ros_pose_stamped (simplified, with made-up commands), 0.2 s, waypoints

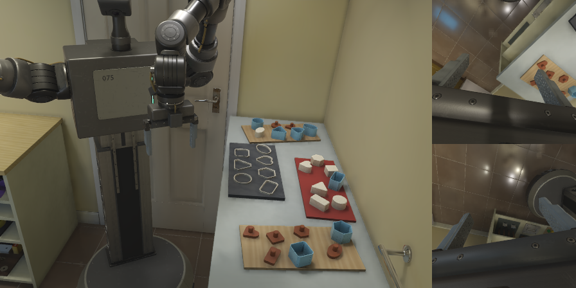R 460 -421 1043, 0 0 -100, -100 1 0, 110. L 456 40 1166, 0 0 -100, 0 100 0, 110. Base. Camera 1274 -217 1647, -79 38 -48, 40 91 5
right_pose: {position: {x: 0.4603, y: -0.4210, z: 1.0433}, orientation: {x: 0.705, y: -0.709, z: 0.000, w: 0.001}}
right_gripper: {position: 0.1100}
left_pose: {position: {x: 0.4557, y: 0.0402, z: 1.1660}, orientation: {x: 0.000, y: 1.000, z: 0.000, w: 0.000}}
left_gripper: {position: 0.1100}
base: {forward: 0.0000, left: 0.0000, turn_left: 0.000}

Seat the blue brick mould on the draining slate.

right_pose: {position: {x: 0.4602, y: -0.4210, z: 1.0434}, orientation: {x: 0.705, y: -0.709, z: 0.000, w: 0.001}}
left_pose: {position: {x: 0.4554, y: 0.0403, z: 1.1661}, orientation: {x: 0.000, y: 1.000, z: 0.000, w: 0.000}}
base: {forward: 0.0567, left: 0.0000, turn_left: 0.001}
